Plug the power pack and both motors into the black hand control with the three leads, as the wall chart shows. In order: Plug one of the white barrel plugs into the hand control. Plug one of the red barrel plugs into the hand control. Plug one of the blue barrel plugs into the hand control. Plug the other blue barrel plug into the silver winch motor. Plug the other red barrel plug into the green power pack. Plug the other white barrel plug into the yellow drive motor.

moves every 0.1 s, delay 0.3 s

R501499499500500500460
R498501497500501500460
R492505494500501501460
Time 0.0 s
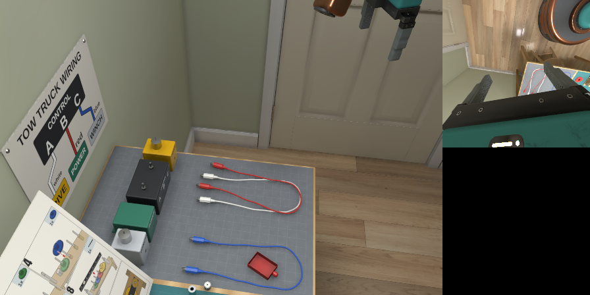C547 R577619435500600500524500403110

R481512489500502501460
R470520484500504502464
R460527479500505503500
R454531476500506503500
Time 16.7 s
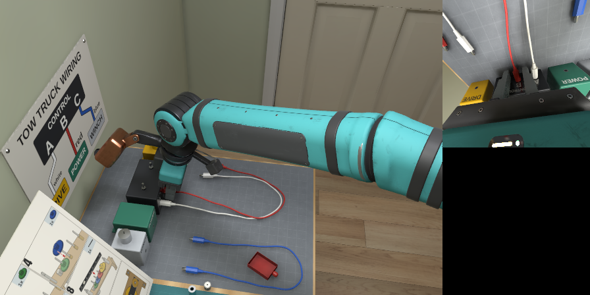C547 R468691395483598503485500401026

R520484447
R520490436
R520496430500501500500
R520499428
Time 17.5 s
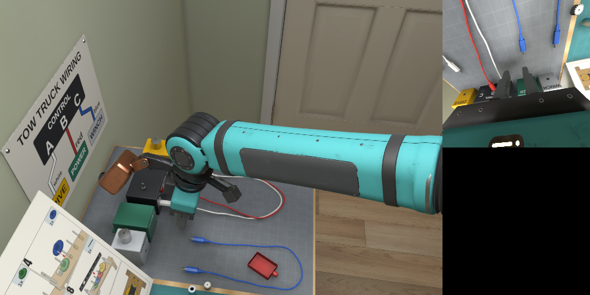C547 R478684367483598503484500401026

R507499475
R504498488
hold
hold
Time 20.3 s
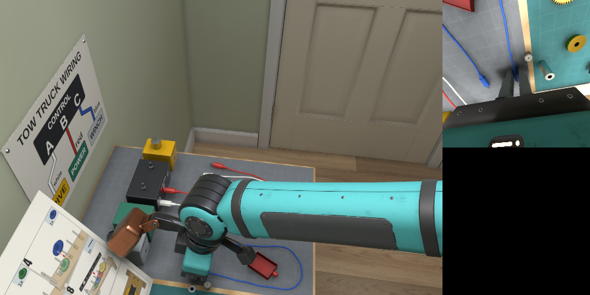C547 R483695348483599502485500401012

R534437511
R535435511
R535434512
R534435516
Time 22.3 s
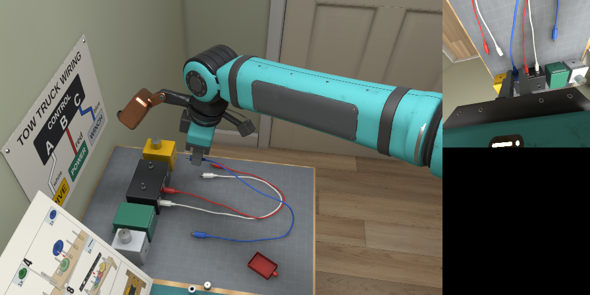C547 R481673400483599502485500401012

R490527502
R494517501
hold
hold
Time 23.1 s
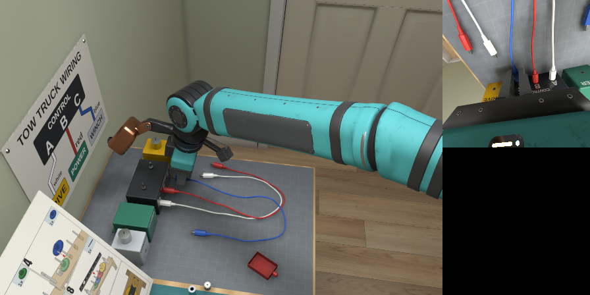C547 R473691403483598503485500401012

hold
hold
hold
R498499500
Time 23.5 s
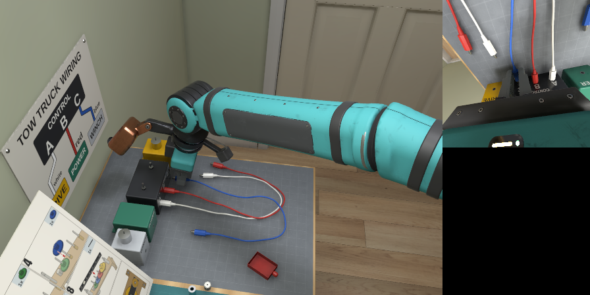C547 R473691403483598502485500401012

R496499500
R494499500
R493498500
R493498501
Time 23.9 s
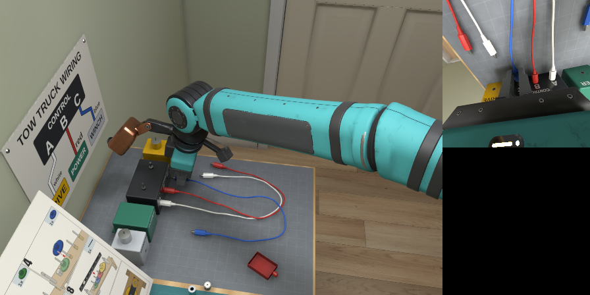C547 R473691403483599502485500401012

R493498501
R492499501
R492499501
R493499501
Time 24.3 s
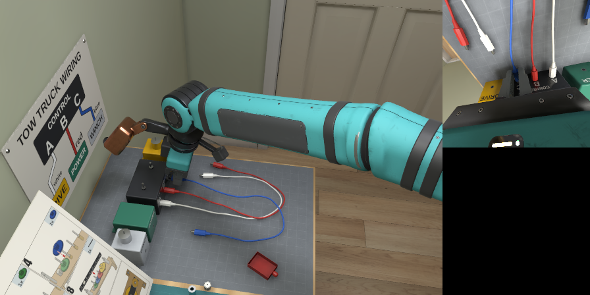C547 R471691404483599502485500401012

hold
hold
hold
R500499500
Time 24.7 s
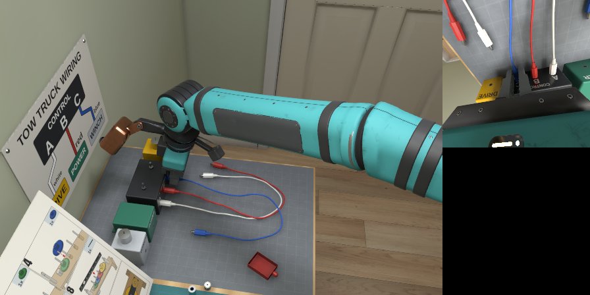C547 R469691404484599502485500401012

R502499500
R503499499
hold
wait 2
R502499499500500500514
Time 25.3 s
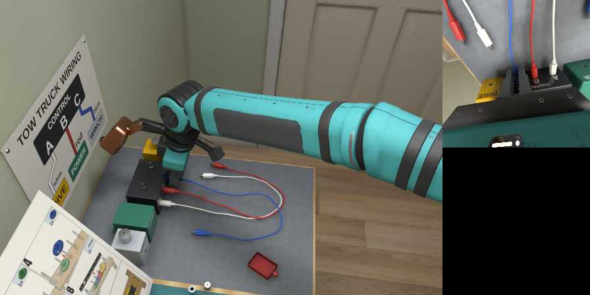C547 R469691404483598503485500401012

hold
hold
hold
hold
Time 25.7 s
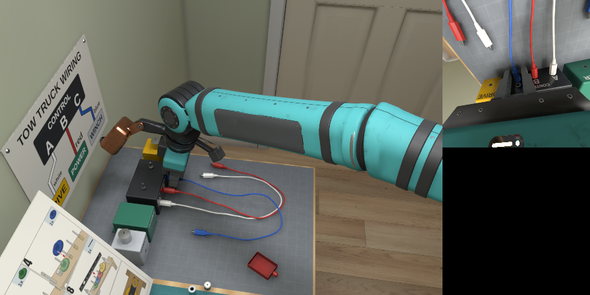C547 R469691404483598503485500401026

hold
R505490499
R509482496
R516476483
R522477466
R527485449
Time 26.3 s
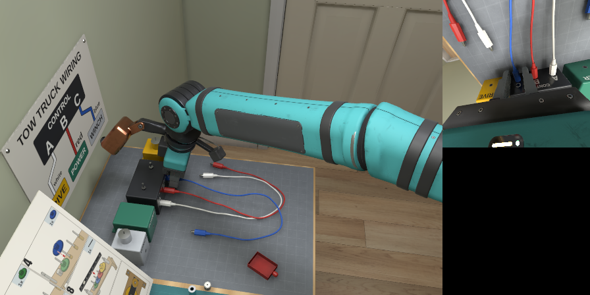C547 R470690404483598503485500401026

R529491438
R529496434
R527498436
R523499447
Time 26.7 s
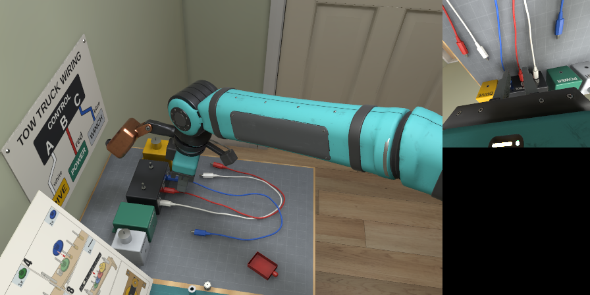C547 R477684391483598503484500401026

R518499460
R511499476
hold
hold
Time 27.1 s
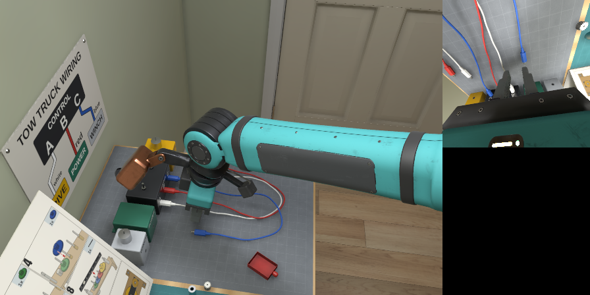C547 R485684373483598503484500401026

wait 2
R501505499
R501513499
R501521499
R501525499
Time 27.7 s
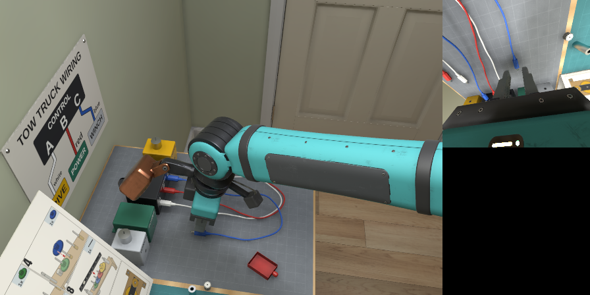C547 R486684370483598503484500401026

R501524499
R501520499
R501512499
hold
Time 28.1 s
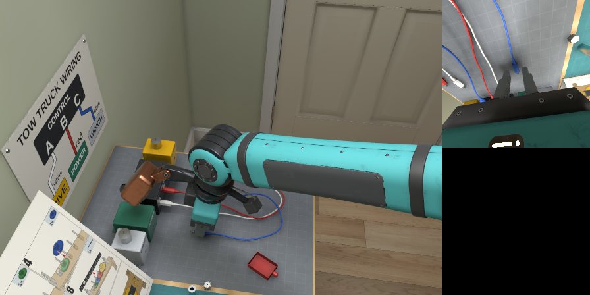C547 R486691370483598503484500401026

hold
hold
R501499500500500500474
hold
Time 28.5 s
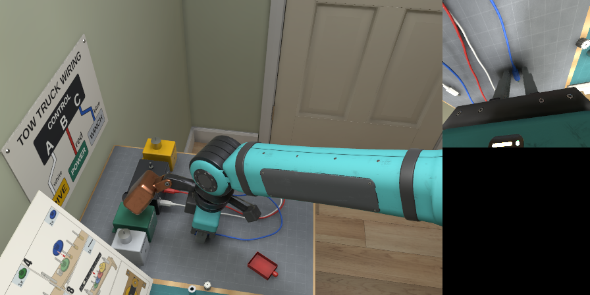C547 R486695370483598503484500401026

hold
hold
hold
hold
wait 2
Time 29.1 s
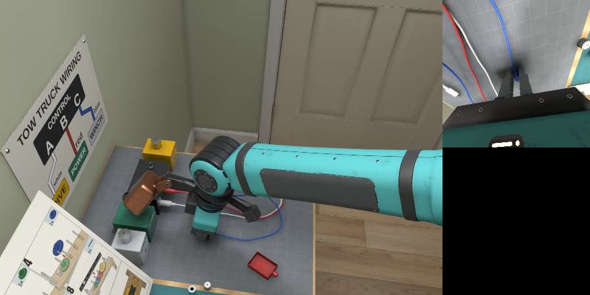C547 R486695370483598503484500401012

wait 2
R501491499
R500482498
R492471491497500501500
R481467483493500501500
R467473471488500502500
R457485464485500502500
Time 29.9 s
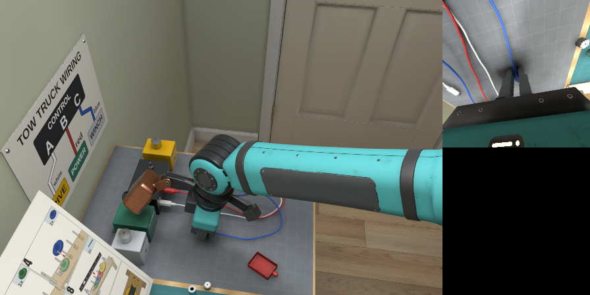C547 R486693369483598503484500401012

R457498465485500503500
R463506471487500502500
R474513481491500502500
R483516490
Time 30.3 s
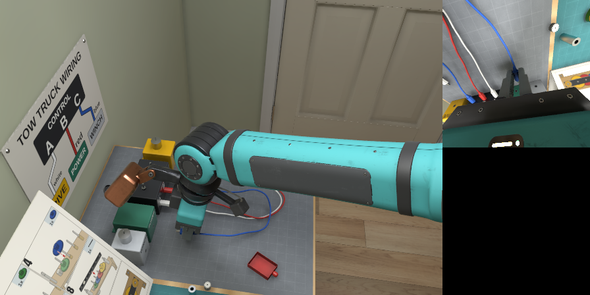C547 R475685361481598491485488402012

R491514496
hold
hold
hold
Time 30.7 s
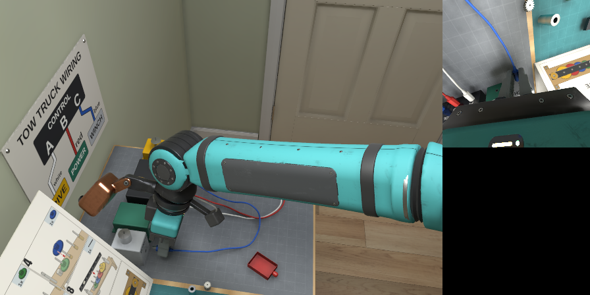C547 R466690355480596482485478404012

hold
R500499499
R498499500
R495499500
R494498501
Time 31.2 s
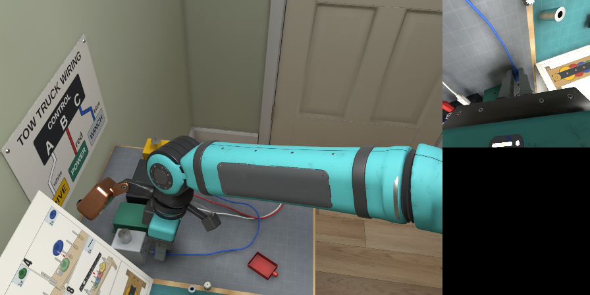C547 R466691355479596481485478404012

R493498501
R493498501
R493498500
R492499501
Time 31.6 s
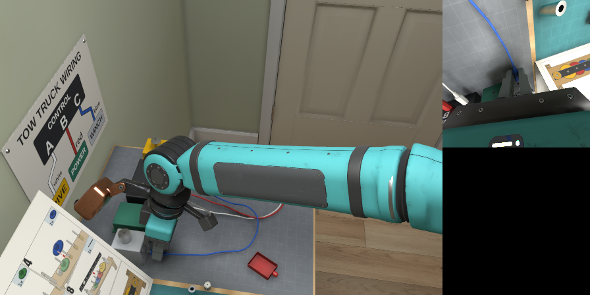C547 R464691355480596481485478404012

R492499501
hold
R495499500
hold
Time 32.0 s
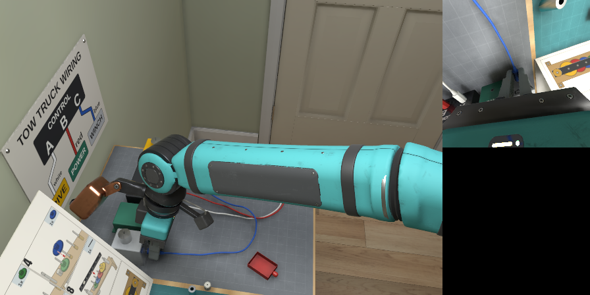C547 R462691356480596481485478404012

hold
R500499499
R502499499
R503499499
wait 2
R503499499500500500514
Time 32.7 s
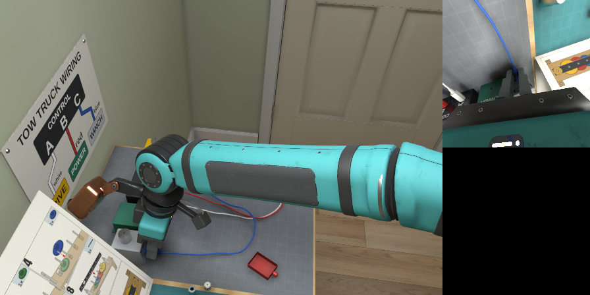C547 R462691356480596482485478404012

hold
hold
hold
hold
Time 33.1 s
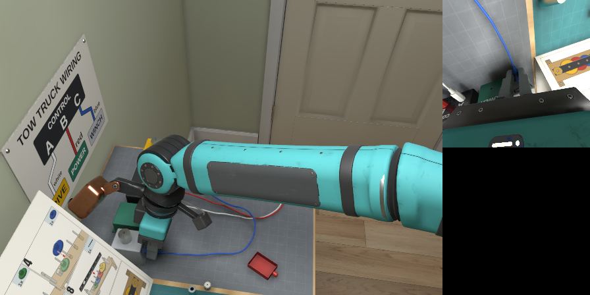C547 R462691356479596482485478404024

hold
R504491499
R508483501
R515477511501501500500
R523477526503502499500
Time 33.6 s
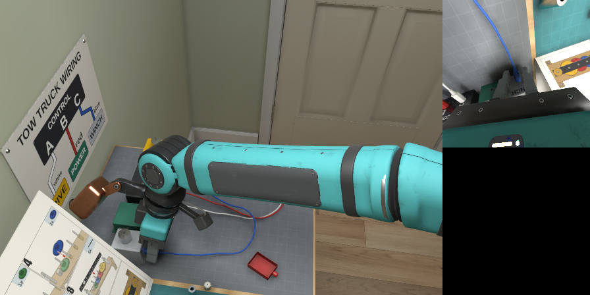C547 R462691356479596482485478404026

R528484543504504499500
R531491555505505498500
R532496562506505498500
R533498565507505498500
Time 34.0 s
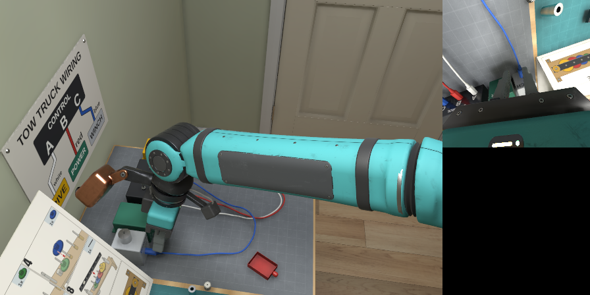C547 R468685362479597484483480403026

R533498566508506498500
R533498566508506498500
R533499566507506498500
R533499565507506498500
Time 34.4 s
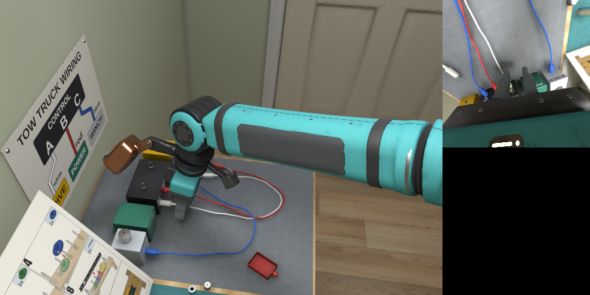C547 R478684382481598491477487404026

R532500564507505498500
R530499559507505499500
R525499549506504499500
R519499537505503499500
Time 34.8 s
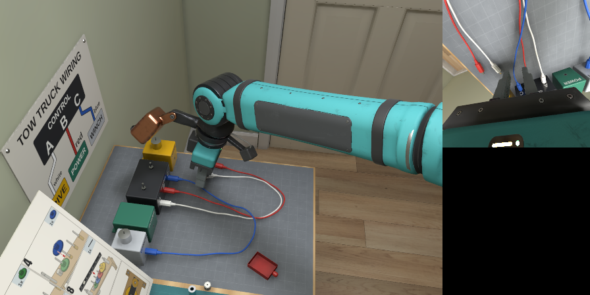C547 R488684403482598499471494405026

R511499522
R506499510
hold
hold
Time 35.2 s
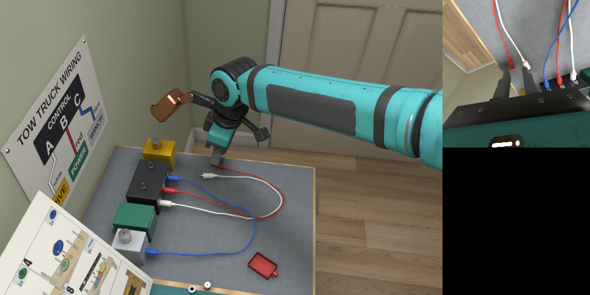C547 R495684416483598505467499406026

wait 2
R501505500
R501513500
R500521500
R500526500500499500500
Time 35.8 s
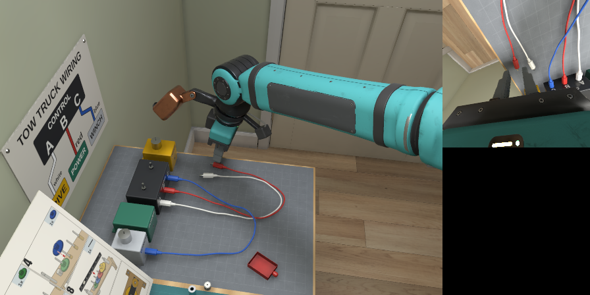C547 R495684417484598506467500406026

R500524499
R501520499
hold
R501505499
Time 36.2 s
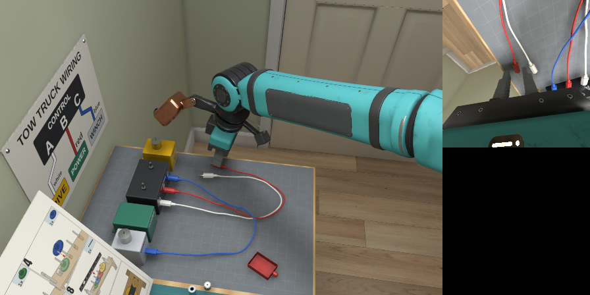C547 R495691417484599506467500405026

hold
hold
R501498500500500501474
hold
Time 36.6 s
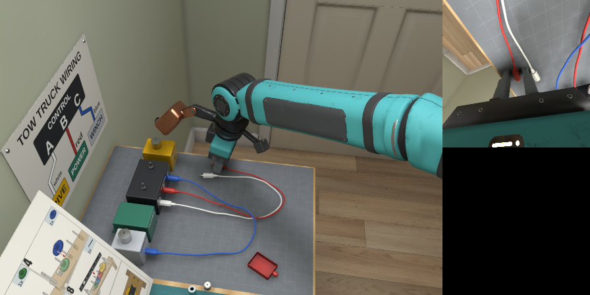C547 R495695417484599506468500405026

hold
hold
hold
hold
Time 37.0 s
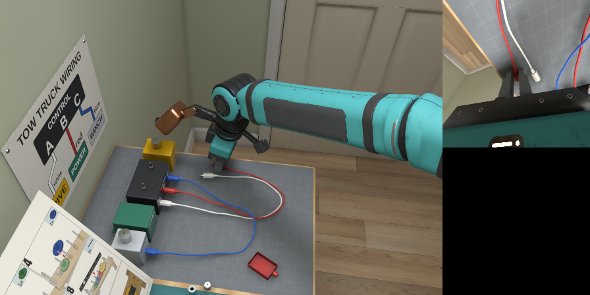C547 R495695417483598505468500405012

R502490498
R504480498500499500500
R506462496
R507448494500498500500
R503440485500497500500
R496442474500496500500
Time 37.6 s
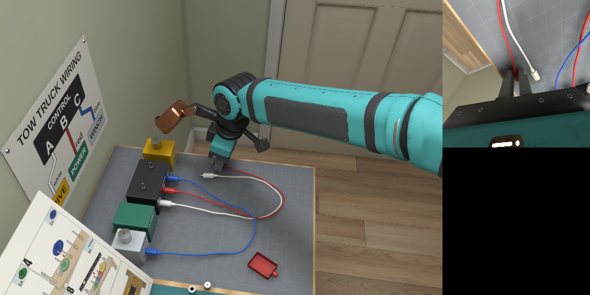C547 R496692417483598505468500405012

R484457459500495500500
R473476447500494500500
R466493439500494500500
R464502436499494500500
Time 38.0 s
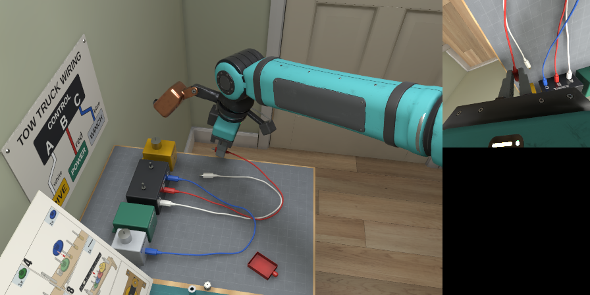C547 R496675412483598505471500404012

R463505435499494500500
R463506436499494500500
R463512438500495500500
R465520444500495501500
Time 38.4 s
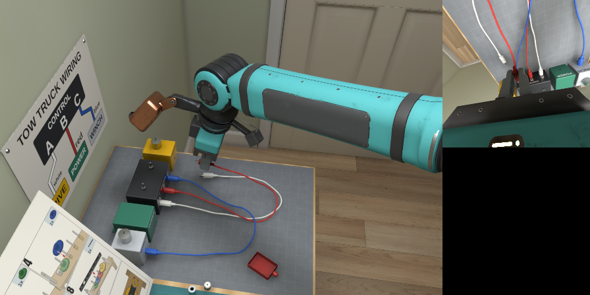C547 R485672394483598504477500403012

R472533458
R480542473
R488542487
R493534494
